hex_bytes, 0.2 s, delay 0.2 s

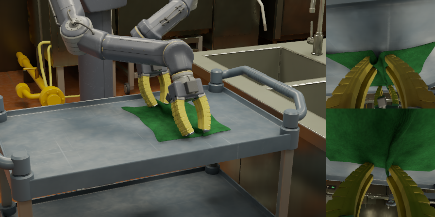R 100 615 1451, 23 84 -49, 90 0 43, 31. L -11 617 1688, 18 90 -39, 91 0 42, 20. Camera 1466, 0 35 94, 100 -1 0

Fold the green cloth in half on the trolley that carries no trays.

7FC80380580E7FF816E1D80F8058048077FF805F25
